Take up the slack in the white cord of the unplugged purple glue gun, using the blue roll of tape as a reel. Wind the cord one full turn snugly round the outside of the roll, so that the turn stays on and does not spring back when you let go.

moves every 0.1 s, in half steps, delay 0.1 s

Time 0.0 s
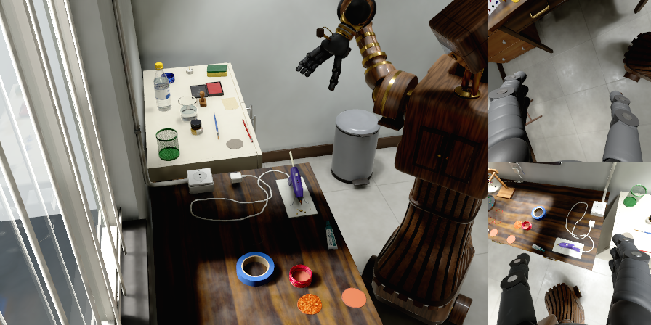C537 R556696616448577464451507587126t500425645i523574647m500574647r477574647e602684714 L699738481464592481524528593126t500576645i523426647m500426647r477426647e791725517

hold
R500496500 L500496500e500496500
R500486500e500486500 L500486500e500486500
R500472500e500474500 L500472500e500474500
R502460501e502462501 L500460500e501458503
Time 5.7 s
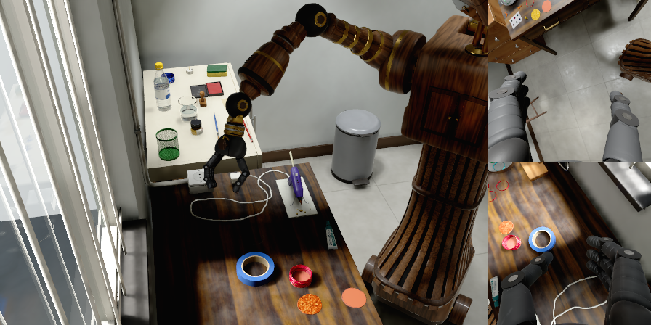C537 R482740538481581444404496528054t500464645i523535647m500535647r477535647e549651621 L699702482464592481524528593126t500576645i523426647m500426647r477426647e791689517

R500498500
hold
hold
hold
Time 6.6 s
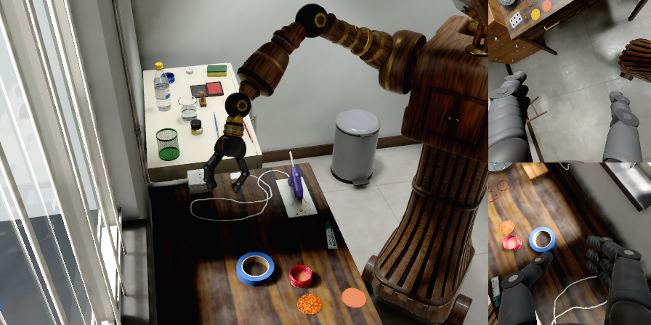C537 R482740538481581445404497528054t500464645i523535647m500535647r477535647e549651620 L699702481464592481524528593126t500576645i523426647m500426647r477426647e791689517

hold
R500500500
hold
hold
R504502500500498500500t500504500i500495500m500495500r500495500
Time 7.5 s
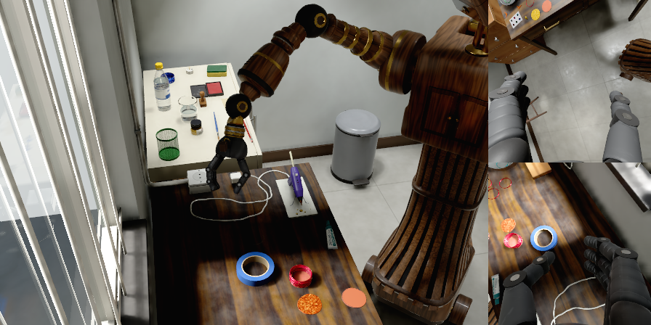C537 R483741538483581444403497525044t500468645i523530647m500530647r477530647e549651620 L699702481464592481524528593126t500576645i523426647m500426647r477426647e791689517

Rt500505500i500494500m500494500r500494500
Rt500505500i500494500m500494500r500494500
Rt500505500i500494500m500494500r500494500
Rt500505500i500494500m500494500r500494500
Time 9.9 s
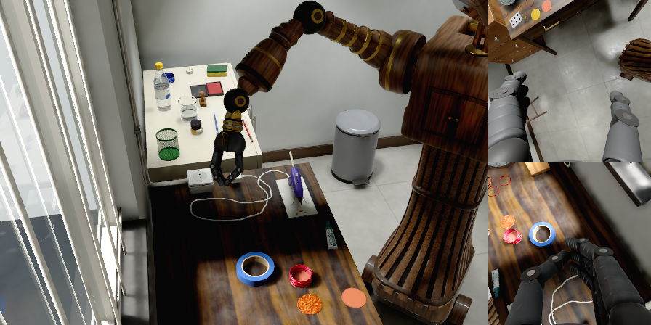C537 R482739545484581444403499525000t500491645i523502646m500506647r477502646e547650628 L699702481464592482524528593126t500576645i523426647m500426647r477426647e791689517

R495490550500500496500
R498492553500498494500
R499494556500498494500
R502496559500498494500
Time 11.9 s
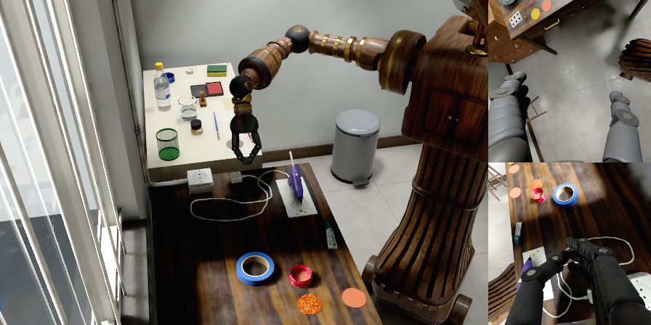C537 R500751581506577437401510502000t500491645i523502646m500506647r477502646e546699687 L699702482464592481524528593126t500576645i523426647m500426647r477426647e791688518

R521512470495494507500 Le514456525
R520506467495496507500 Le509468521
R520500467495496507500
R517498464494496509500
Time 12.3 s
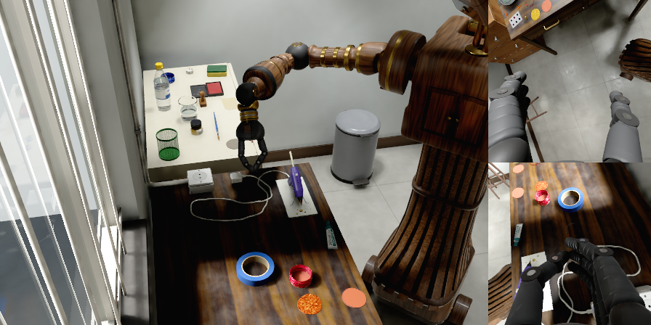C537 R504753575505576435400506499000t500491645i523502646m500506647r477502646e547711686 L698702481464592481524528593126t500576645i523426647m500426647r477426647e793682521

R516496459494496509500 L503500499e487550473
R515492463495498507500 Le489542478
R513490467495500507500
R512490470495500507500
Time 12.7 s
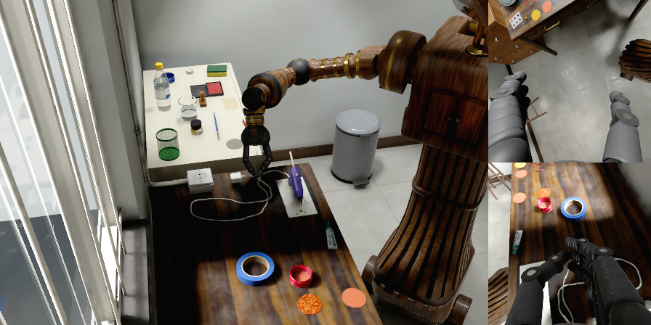C537 R507752567503574432400500497000t500491645i523502646m500506647r477502646e548724680 L699702481464591482524528593126t500576645i523426647m500426647r477426647e791689517

R509490473495500507500
R508490475496500505500
R506492479498500506500
R504492484499500504500
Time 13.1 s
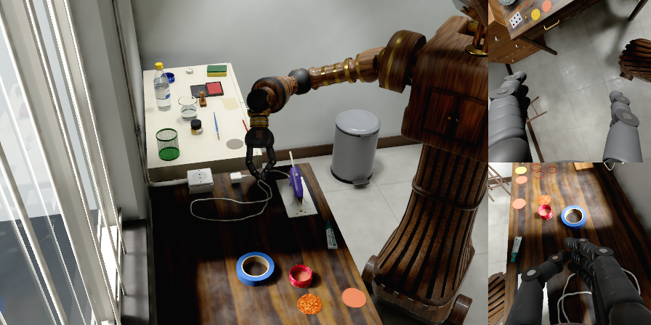C537 R509750561499571430400495497000t500491645i523502646m500506647r477502646e549732674 L699702481464592481524528593126t500576645i523426647m500426647r477426647e791689517

R504492491
R502496494497500501500
hold
hold
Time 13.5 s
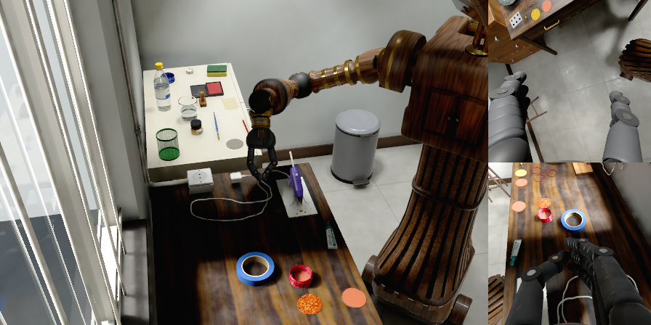C537 R509749559498570429400494497000t500491645i523502646m500506647r477502646e549734672 L699702481464592481524528593126t500576645i523426647m500426647r477426647e791689517

hold
R503506482504500500500t500500499i500502500m500500499r500502500
R504512463509500499500t500490500i500514501m500511500r500514501
R504516448511498500500t500477500i500526501m500519500r500526501
R504518446511498500500t500473500i500528500m500524500r500528500
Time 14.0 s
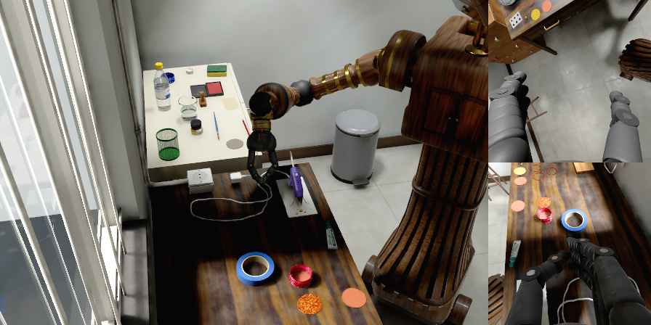C537 R510750554499573432400495496004t500488645i523508647m500510647r477508647e550745658 L699702482464592481524528593126t500576645i523426647m500426647r477426647e791689517

R506520442513500499500i500523500m500522500r500523500
R507522438515500500500m500515499
R507522434515498500500
R507524434516500498500
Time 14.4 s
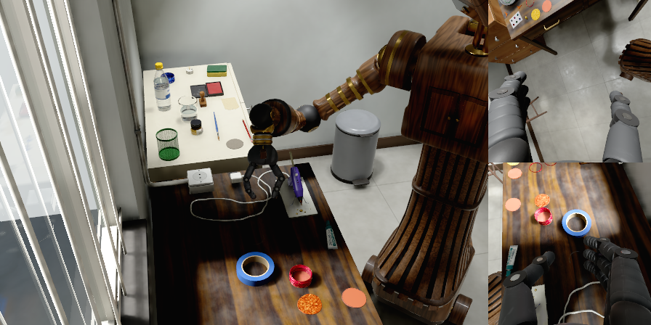C537 R511755541500580440400496494051t500465645i523533647m500533647r477533647e555753632 L699702481464592481524528593126t500576645i523426647m500426647r477426647e791689517

R507526434518500499500
R507526434517498500500
R506526436517498500500
R507528438515500500500
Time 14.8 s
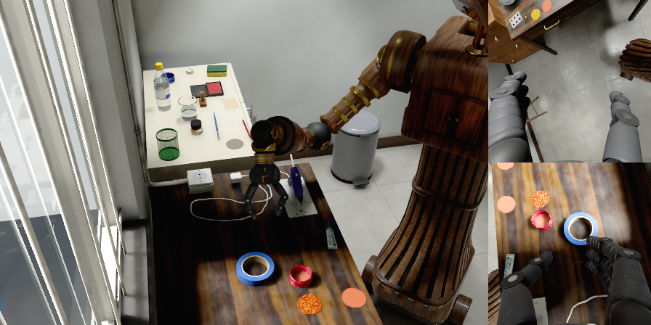C537 R512761526502587450400498493054t500463645i523535647m500535646r477535647e561752610 L699702481464592481524528593126t500576645i523426647m500426647r477426647e791689517

R507530440515500500500
R506530442513498501500
R506530447511498500500 L500500500e494518489
R505526455509500499500
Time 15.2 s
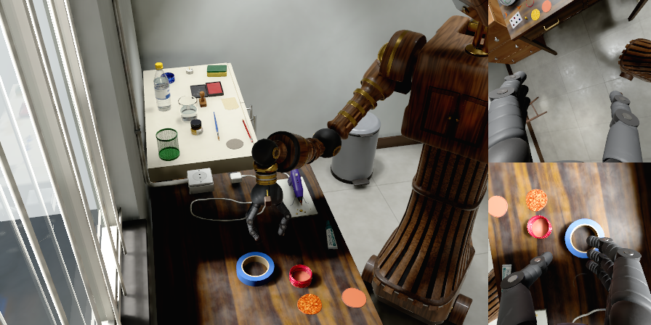C537 R514768514503592460400500492055t500463645i523535647m500535646r477535647e566746595 L699702481464592481524528593126t500576645i523426647m500426647r477426647e790690516

R503514475
R500502494
hold
hold
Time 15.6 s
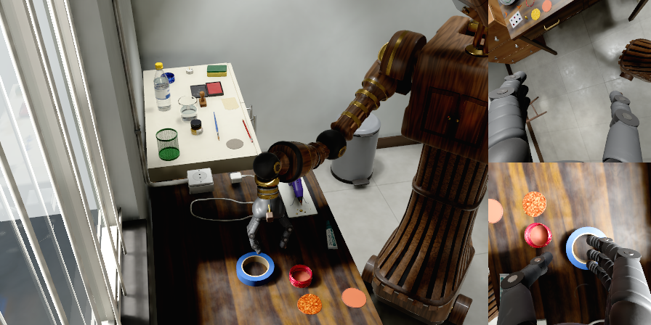C537 R514771509504593463400500492055t500463645i523535647m500535646r477535647e567744591 L699702481464592481524528593126t500576645i523426647m500426647r477426647e790691516

hold
Le507484509
hold
L501498503
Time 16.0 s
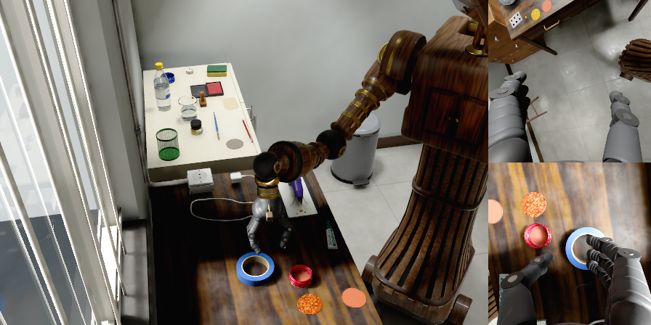C537 R514771509503593463400500492055t500463645i523535647m500535646r477535647e567744592 L698702481464592482524528593126t500576645i523426647m500426647r477426647e790690517

R499510502t500505500i500495500m500495500r500495500
R500530500
R501548498t500505500i500494500r500494500
R500556500t500505500i500494500m500495500r500494500
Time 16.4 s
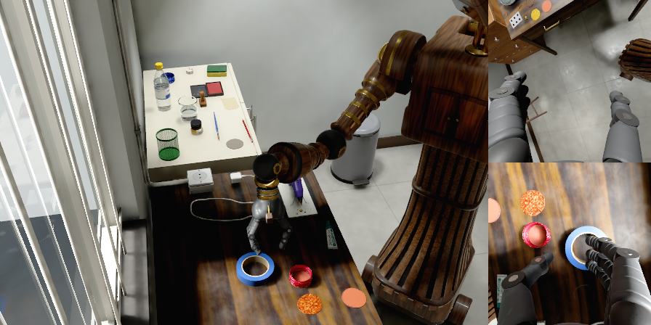C537 R514774510503593463400500492050t500465645i523532647m500533647r477532647e567745592 L699702481464592481524528593126t500576645i523426647m500426647r477426647e791689517

R501556503t500505500i500494500m500495500r500494500
R503548503t500505500i500494500m500495500r500494500 Le494510493
R502542501t500505500i500494500m500495500r500494500 Le501494503
R498536499t500505500i500494500m500495500r500494500 Le515450527
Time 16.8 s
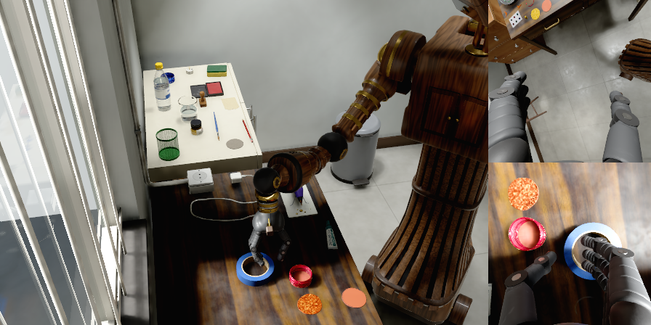C537 R514787510503593463400500492038t500471645i523525647m500527646r477525647e569748594 L699702482464591481524528593126t500576645i523426647m500426647r477426647e791689517

R497526501t500505500i500494500m500495500r500494500 L498500499e516446530
R499516504t500505500i500494500m500495500r500494500 Le507474516
R499508502t500505500i500494500m500495500r500494500
R501506498t500505500i500494499m500495500r500494499
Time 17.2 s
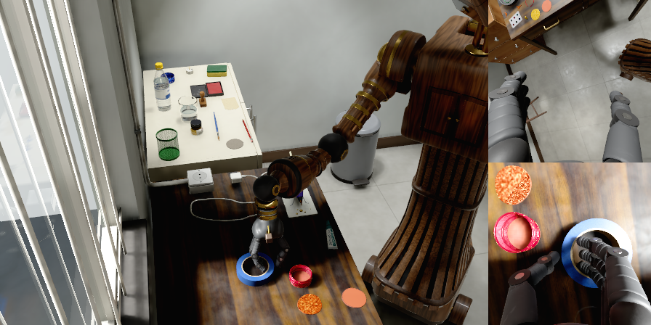C537 R514792510503593463400500492027t500476645i523518647m500521646r477518647e569749594 L698702482464592481524528593126t500576645i523426647m500426647r477426647e793683521

Rt500501500i500499499m500495500r500497499
R502502501m500495500r500499499
R504500501m500495500 Le490534481
Rm500495500
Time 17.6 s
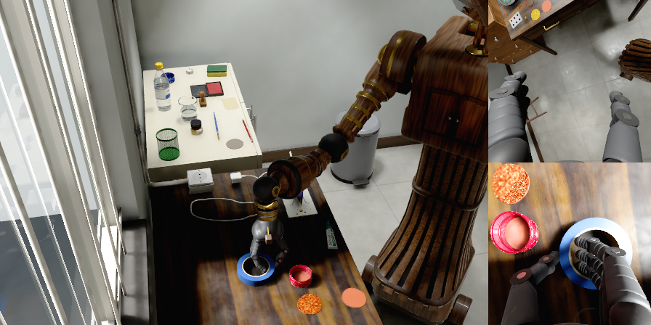C537 R514793510503593463400500492021t500477645i523517646m500516647r477517647e569749594 L699702481464592482524528593126t500576645i523426647m500426647r477426647e791688518

R501502498m500495500
R501500496m500495500 Le495514491
R501500498i500501500m500495500
Rm500495500
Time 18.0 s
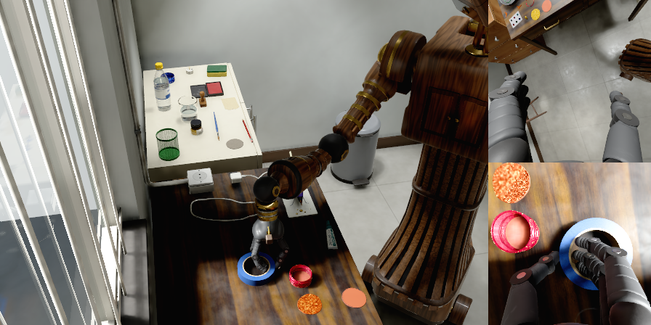C537 R514793510503593463400500492016t500477645i523517646m500510647r477517646e570749594 L699702481464592482524528593126t500576645i523426647m500426647r477426647e790691516

Rm500495500
Rt500506498i500498499m500498499r500498499
Rt500515495i500492498m500494497r500493498 Le505484509
Rt500524490i500488496m500490494r500489496
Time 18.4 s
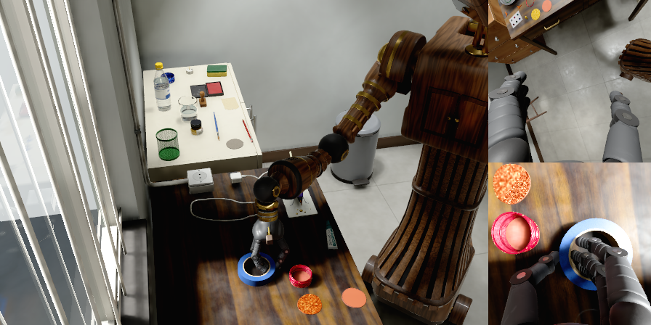C537 R514793509503593463400500492013t500477645i523518646m500508647r477516646e570749594 L699702481464592481524528593126t500576645i523426647m500426647r477426647e790691516

Rt500525489i500487496m500488494r500487496
Rt500525489m500487494r500487495
Rt500524489r500486495
Ri500487495
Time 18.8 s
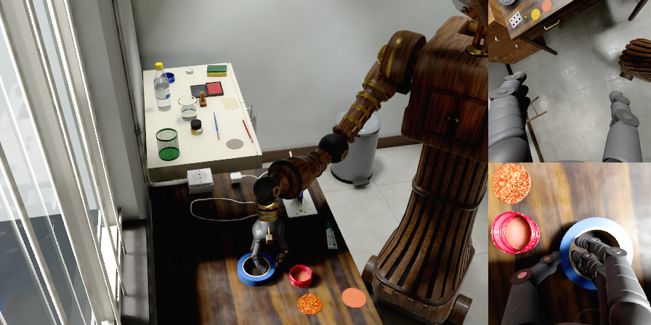C537 R514793509503593463400500492010t500479644i523517646m500508646r477516646e570750594 L699702481464592481524528593126t500576645i523426647m500426647r477426647e791689517

R499492504
R497476507502502501500
R494464519500506500500
R489456534498512499500
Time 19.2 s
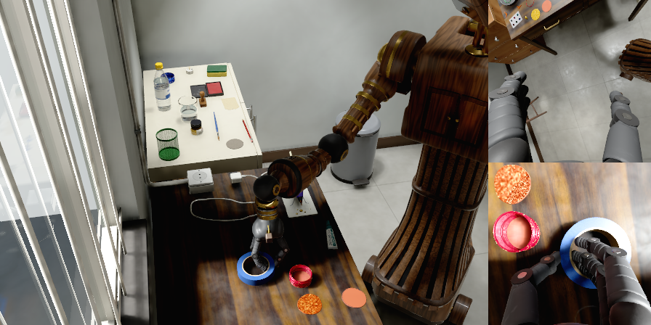C537 R514790510502593463400500493010t500480644i523517646m500508647r477516647e569750595 L699702481464592481524528593126t500576645i523426647m500426647r477426647e791689517

R482462551498516499500
R476468566497518501500
R473478579497520501500t500522491i500491497m500484492r500485494
R470484587497520501500t500518493i500497500m500478490r500489496
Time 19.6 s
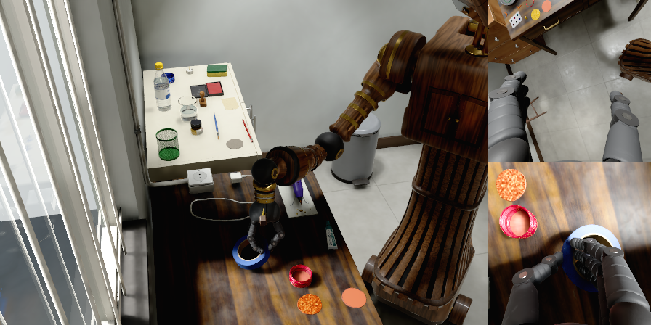C537 R510783520498592461400500503010t500484643i523507643m500511648r477513646e567754603 L699702481464592482524528593126t500576645i523426647m500426647r477426647e791689517

R466490590496520500500
R466494592496522500500
R469500589494522500500
R471506583494520500500
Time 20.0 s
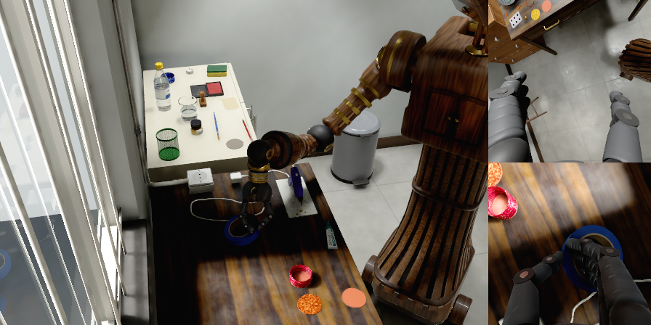C537 R502781542490591459402499522010t500484643i523505643m500511648r477513646e560758628 L698702481464592482524528593126t500576645i523426647m500426647r477426647e791689517

R473506578494520500500 L501498503
R475506568493518501500
R476512561493516501500t500518492m500477489 Le513456522
R478514556496514500500 Le510456523
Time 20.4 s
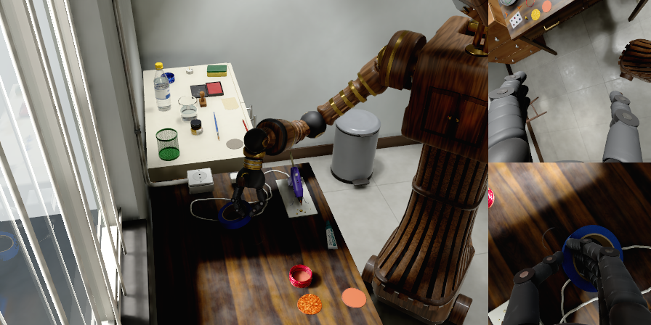C537 R496782558484589456406501535010t500484643i523505643m500511648r477512646e558756648 L699702481464591481524528593126t500576645i523426647m500426647r477426647e792685520

R484508541498510499500
R493502519498504499500 Le501498503
hold
hold
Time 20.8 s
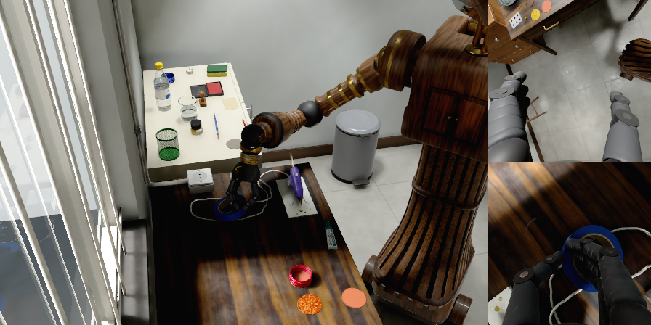C537 R493784565482588455409502541010t500484643i523505643m500511648r477512646e557754655 L698702481464592481524528593126t500576645i523426647m500426647r477426647e793682521

R503500499 Le487554473
hold
hold
R500496500m500476488r500490496 L504500501
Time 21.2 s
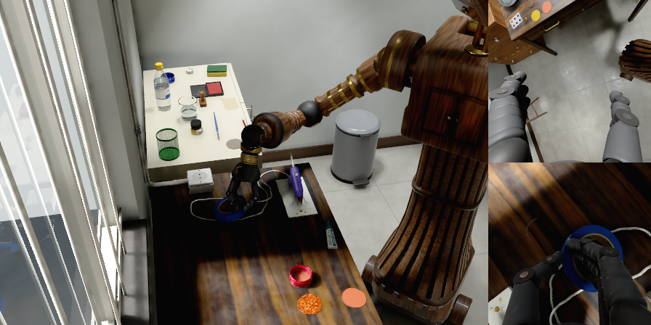C537 R493784564482588456409502541010t500484643i523505643m500511648r477512646e557754655 L698702481464591482524528593126t500576645i523426647m500426647r477426647e791689517

R502498505500496506500
R503504510497490514500
R506506513494484519500
R506504511494482521500 Le495514491
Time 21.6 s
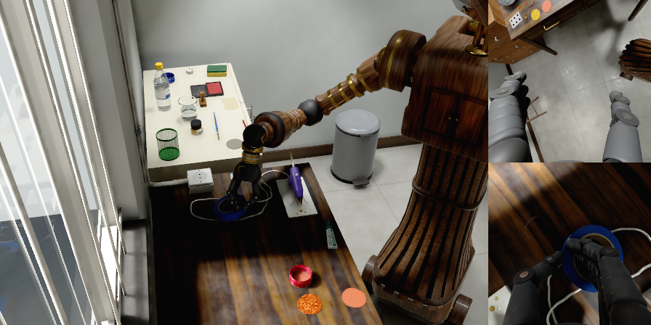C537 R494785566478586453407496536010t500484643i523505643m500511648r477512646e558753661 L698702481464592482524528593126t500576645i523426647m500426647r477426647e790690517

R506504511494482521500
R506508511494484519500t500517493m500476487
R504508512494484519500 Le507482509
R501508513496484522500
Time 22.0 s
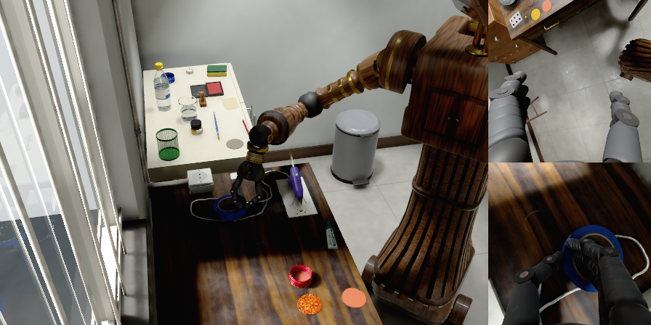C537 R495786568472580446404483524010t500484644i523505643m500511648r477512646e559751670 L699702481464592482524528593126t500576645i523426647m500426647r477426647e790690517

R502508512496484522500
R503508510494484521500
R501512509496486516500
R499516513502494505500
